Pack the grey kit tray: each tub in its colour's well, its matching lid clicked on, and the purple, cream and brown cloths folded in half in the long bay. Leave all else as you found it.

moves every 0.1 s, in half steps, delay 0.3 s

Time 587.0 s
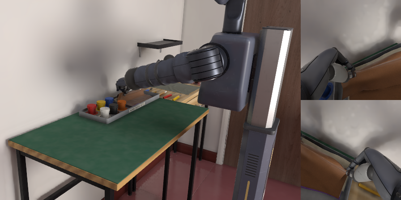C518 R495621685476596488414485549000t514541624i517551626m507545563r490543556l478542551e603559662 L465622647486591540581534453000t513463626i517451625m506455563r490457556l478458551e486573536

R490514506 L493508503
R493510505 L494506502
R496506502 L496504502
R498504501 L498502501
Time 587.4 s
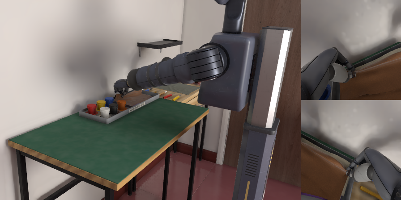C518 R492625687476596488414485549000t514541624i517551626m507545563r490543556l478542551e599561662 L462625648486590540581534453000t513463626i517451625m506455563r490457556l478458551e489574538

hold
hold
hold
hold
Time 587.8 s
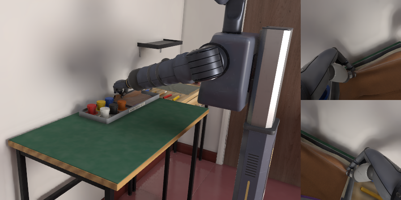C518 R491626688476596488414485549000t514541624i517551626m507545563r490543556l478542551e598562661 L461626649486590540581534453000t513463626i517451625m506455563r490457556l478458551e490574538

L498498501
R498498501 L496498502499500498500
L494498502
R498500501 L494498502498500496500
R498500501 L493496503498500496500
R498500501 L493496503498500496500
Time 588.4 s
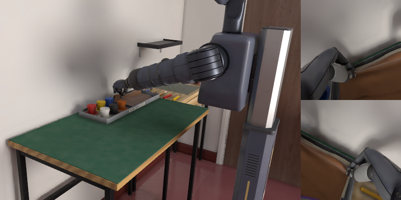C518 R490626688476596488414485549000t514541624i517551626m507545563r490543556l478542551e597562661 L461626649486591540581533452000t513463626i517451625m506455563r490457556l478458551e490574539

R499498503 L494498502
R498498501 L496500502499500498500
R498500501 L498500501
L498498501
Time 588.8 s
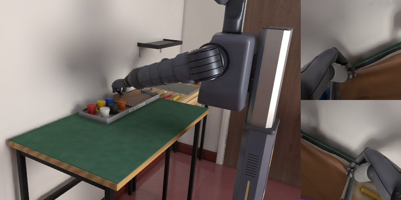C518 R490626688476596488414485549000t514541624i517551626m507545563r490543556l478542551e597562661 L460625650489591539582531452000t513463626i517451625m506455563r490457556l478458551e491573540

hold
hold
hold
Rt504525489i504476488m500500501r500500501 Lt503480493i502515493m500500501
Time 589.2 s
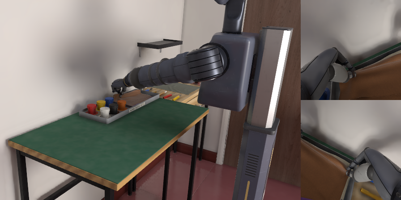C518 R490626688476596488414485549000t514541624i517551626m507545563r490543556l478542551e597562661 L459625650489592539582530452000t513463626i517451625m506455563r490457556l478458551e491573541

R500498500t502506496i501495496m500499505r500500503l501498502 Lt502495497i499498499m500501505r500500503l500500502
Rt501484500i498517500m500499509r500498508l500499505 Lt501513499i497479501m500501509r500504506l501503505
Rt501477500i498524500m500501507r500498505l500498505 Lt501520499i497474500m500499507r500504507l501503507
Rt501476501i498524500m500500503 Lt501520500i498477500m500500503r500501506
Rt500488500i499511500m499500502r500500502l500500502 Lt500510500i499490500m500500502l500500504
Rt500497500m500499503l501500502 Lt500503500m500501503r500500502
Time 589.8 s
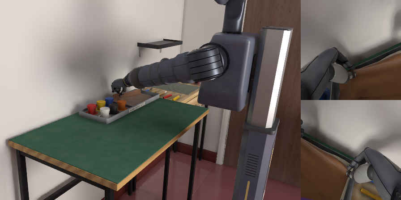C518 R490626688476596488414485549000t514538623i517555625m507544568r490542560l478540553e597562661 L459625650489592539582530452000t514464624i517445625m506456568r490458559l478459553e491573541

Rr500500502 Lr500500501
Ri500499500r500500502l500500502 Lr500500501
Rl500500502
L500498500
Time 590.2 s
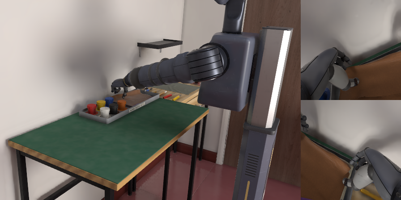C518 R490626688476596488414485549028t515517624i515577625m506544574r490541564l479539558e597562661 L459625650489592539582530452028t515483624i515423626m506456573r490460565l478461560e491573541

R500498500
R500496500 L500496500
hold
L499498498
R501498497
R502496499 L500496500
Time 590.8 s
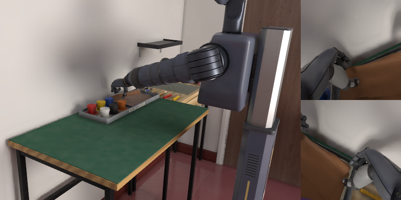C518 R490626688476596488414485549027t515517624i515576625m507543574r490541566l479539560e597562661 L459625650489592539582530452028t515483624i515423626m506456574r490460566l478461560e491572541

R500492500 L500492500
R500486500 L502486499
R501480502 L502480499
R503476501 L499476498
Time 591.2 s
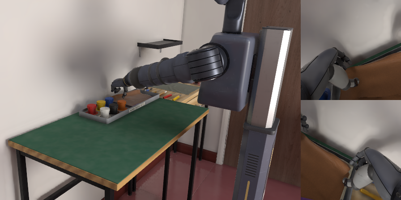C518 R490625688476596488414485549027t515517624i515576625m507543574r490541566l479539560e597562661 L459624650489592539583530452028t515483624i515423626m506456574r490460566l478461560e491572540

R503472501 L499472498497498499500
R506468504 L501470497496498500500e492476501
R513470505 L504470494492498501500
R518472506 L502472490490498502500
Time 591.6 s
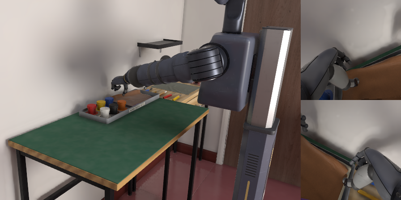C518 R490621689476596488414485549027t515517624i515576625m507543574r490541566l479539560e598561662 L459621650489592539582530452028t515483624i515423626m506456574r490460566l478461560e489571540

R519472505 L504474490490498502500
R517474504 L504476490490498502500
R514478503 L503480492489498500500
R512484504 L502484495492498501500
